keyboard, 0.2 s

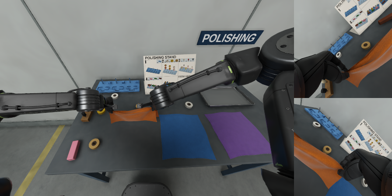R 33 414 334, 0 100 0, -5 0 100, 3, tips 13 33 103, 18 46 105, 4 50 105, -10 42 102, -24 44 91. L -188 415 322, 0 100 0, 5 0 -100, 0, tips 14 -29 104, 16 -42 105, 6 -38 53, -8 -36 47, -18 -35 43. Base. Head 0 45. Camera 568, 0 71 71, 100 0 0

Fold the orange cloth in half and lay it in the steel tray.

R> d22 r3 w13 e1 x3 L> d22 r4 w15
